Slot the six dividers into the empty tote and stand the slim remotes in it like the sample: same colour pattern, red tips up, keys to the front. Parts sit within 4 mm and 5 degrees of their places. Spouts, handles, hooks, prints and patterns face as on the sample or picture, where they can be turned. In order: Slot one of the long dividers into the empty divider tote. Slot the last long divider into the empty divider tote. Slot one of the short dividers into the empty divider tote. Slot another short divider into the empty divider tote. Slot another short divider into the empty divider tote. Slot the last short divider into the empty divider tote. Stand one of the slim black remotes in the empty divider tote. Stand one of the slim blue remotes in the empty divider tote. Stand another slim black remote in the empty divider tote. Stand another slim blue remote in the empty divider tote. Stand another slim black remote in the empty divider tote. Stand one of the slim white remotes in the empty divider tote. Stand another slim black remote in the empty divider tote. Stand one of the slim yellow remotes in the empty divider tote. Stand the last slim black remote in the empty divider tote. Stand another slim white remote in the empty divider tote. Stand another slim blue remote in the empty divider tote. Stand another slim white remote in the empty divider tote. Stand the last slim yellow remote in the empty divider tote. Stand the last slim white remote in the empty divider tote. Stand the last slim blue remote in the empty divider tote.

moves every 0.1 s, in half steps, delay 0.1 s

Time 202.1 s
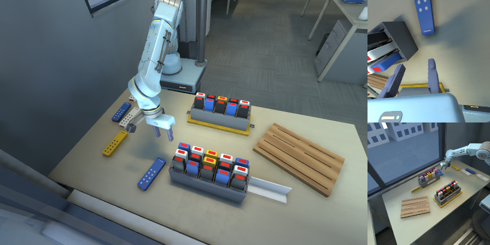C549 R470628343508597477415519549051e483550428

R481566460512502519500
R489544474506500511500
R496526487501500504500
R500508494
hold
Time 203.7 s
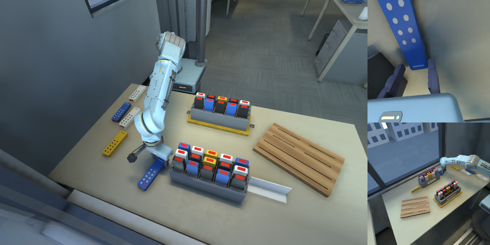C549 R464650333493599487415500552051e484574415

R503512500500502500460
R501504499500500500460
R500498500500500500460
R500498500500500500460
hold
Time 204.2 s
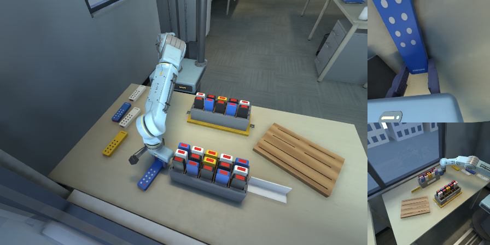C549 R465652333493599488415500553039e484576415

hold
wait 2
R500496500
R500492500
R500482500e491488503
R500472500
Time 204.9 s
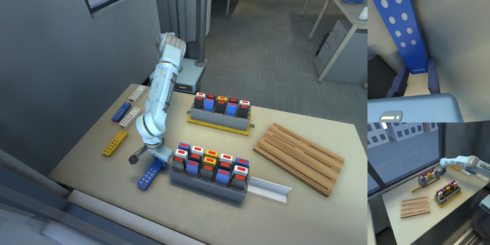C549 R465652333493599488415500552039e484576415

R500468500
R500472500
R503484506
R505492514
R512496530
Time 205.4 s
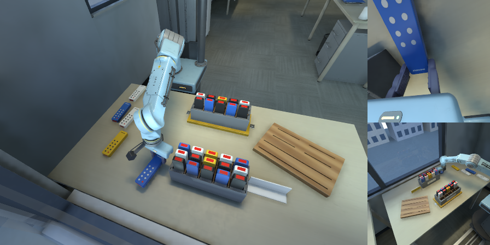C549 R465645333493599488415500552039e483572416

R515498544
R519500557
R520500561
R522498563
R520498558
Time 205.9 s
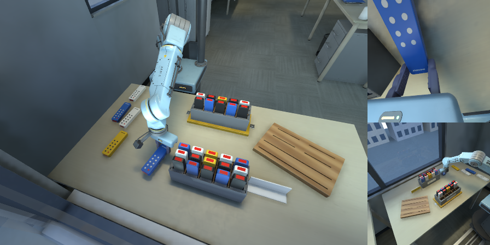C549 R469645346493599487415501552039e491560423

R516500548
R512500536
R508500520
R504504510
R501514501
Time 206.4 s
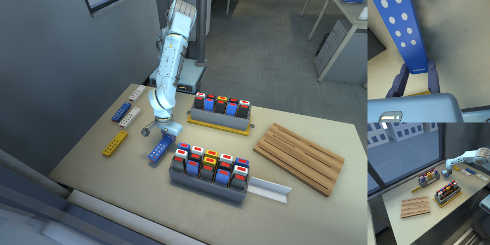C549 R473645357493599488415500552039e496552430

R500524500
R500530500
R500530500
R500522500
R500512500
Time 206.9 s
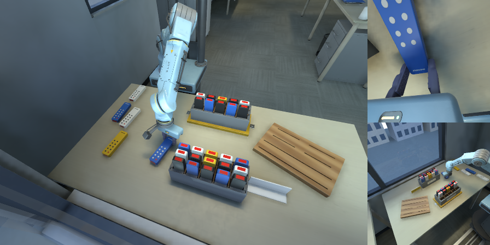C549 R473651358493599488415500552039e496555428

hold
hold
R500500500
hold
R500500500500500500512
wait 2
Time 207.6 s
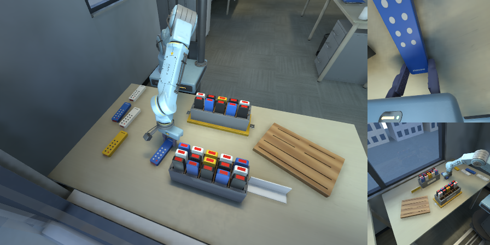C549 R473653358493599488415500552040e496556428

hold
hold
R499500501
R497498503
R494488503
R494476503e489482508
